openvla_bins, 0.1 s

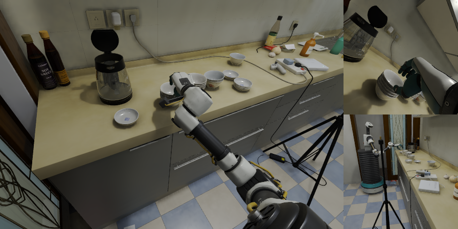R 10 -109 715, -18 15 97, -20 -97 12, 36, tips 15 21 124, 21 73 125, 4 72 125, -13 73 122, -27 74 109. Base. Head -38 37. Camera 1384, 5 -75 -66

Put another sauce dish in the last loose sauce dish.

125 124 121 126 126 125 96 128 128 128 128 128 128 128 128 128 128 128 128 128 128 128 128 128 128 128 128
